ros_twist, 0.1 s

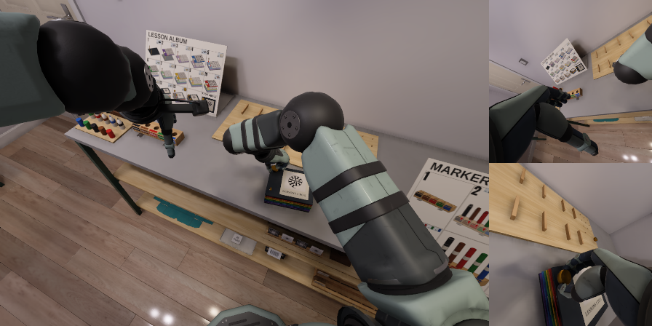R 553 -212 869, -1 1 -100, 17 -99 -1, 19, tips 9 24 104, 21 57 106, 4 55 105, -8 35 48. L 476 62 1152, 0 0 -100, -100 0 0, 81, tips 13 10 103, 18 -89 104, 3 -89 105, -11 -90 102. Base. Camera 130 -15 1457, 62 -13 -77, -21 -98 0

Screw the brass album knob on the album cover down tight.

right_twist: {linear: {x: 0.000, y: 0.000, z: 0.000}, angular: {x: 0.04, y: 0.00, z: 1.65}}
right_gripper: {position: 0.019}
right_thumb: {thumb_x: -0.004, thumb_y: -0.014, thumb_z: 0.004}
right_index: {index_x: 0.003, index_y: 0.010, index_z: -0.002}
right_middle: {middle_x: 0.000, middle_y: 0.010, middle_z: 0.003}
right_ring: {ring_x: 0.000, ring_y: 0.000, ring_z: 0.000}
left_twist: {linear: {x: 0.000, y: 0.000, z: 0.000}, angular: {x: 0.00, y: 0.00, z: 0.00}}
left_gripper: {position: 0.081}
left_thumb: {thumb_x: 0.000, thumb_y: 0.000, thumb_z: 0.000}
left_index: {index_x: 0.000, index_y: 0.000, index_z: 0.000}
left_middle: {middle_x: 0.000, middle_y: 0.000, middle_z: 0.000}
left_ring: {ring_x: 0.000, ring_y: 0.000, ring_z: 0.000}
cmd_vel: {linear: {x: 0.000, y: 0.000}, angular: {z: 0.00}}
